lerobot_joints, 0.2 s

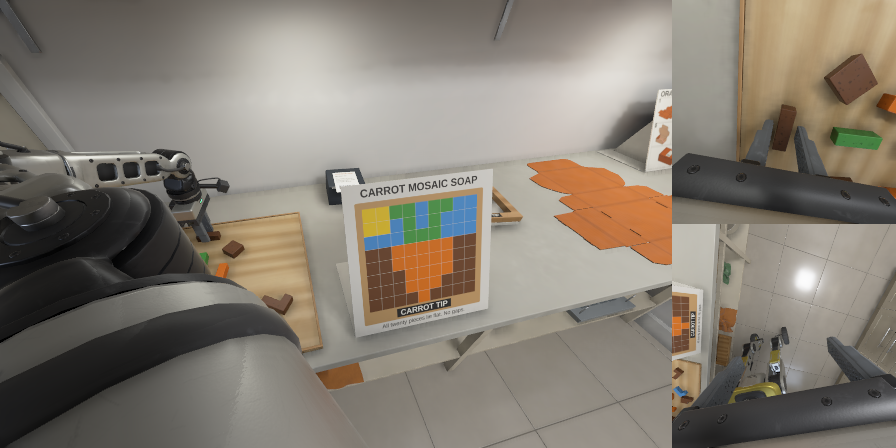R joints -17 136 40 104 -45 92 -142, 367 -255 393, 0 0 -100, 0 -100 0, 110. L joints 93 117 -116 83 -88 66 -67, 143 658 32, 1 -1 -100, -54 -84 0, 30. Torso joints 478. Base. Head 49 42. Camera 95 63 497, 49 56 -67, 75 -66 0
{"right_j1.pos": -17.4, "right_j2.pos": 135.8, "right_j3.pos": 39.9, "right_j4.pos": 103.8, "right_j5.pos": -44.6, "right_j6.pos": 91.7, "right_j7.pos": -142.1, "right_grip.pos": 100, "left_j1.pos": 92.9, "left_j2.pos": 116.7, "left_j3.pos": -116.4, "left_j4.pos": 83.1, "left_j5.pos": -87.6, "left_j6.pos": 65.9, "left_j7.pos": -66.8, "left_grip.pos": 27, "t1.pos": 477.6, "forward.pos": 0.0, "left.pos": 0.0, "turn_left.pos": 0.0, "pan.pos": 48.7, "tilt.pos": 42.1}

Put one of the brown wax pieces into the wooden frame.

{"right_j1.pos": -17.4, "right_j2.pos": 135.8, "right_j3.pos": 39.9, "right_j4.pos": 103.8, "right_j5.pos": -44.6, "right_j6.pos": 91.7, "right_j7.pos": -142.2, "right_grip.pos": 100, "left_j1.pos": 92.9, "left_j2.pos": 116.7, "left_j3.pos": -116.4, "left_j4.pos": 83.1, "left_j5.pos": -87.6, "left_j6.pos": 65.8, "left_j7.pos": -66.4, "left_grip.pos": 0, "t1.pos": 477.6, "forward.pos": 0.0, "left.pos": 0.0, "turn_left.pos": 0.0, "pan.pos": 48.6, "tilt.pos": 42.1}
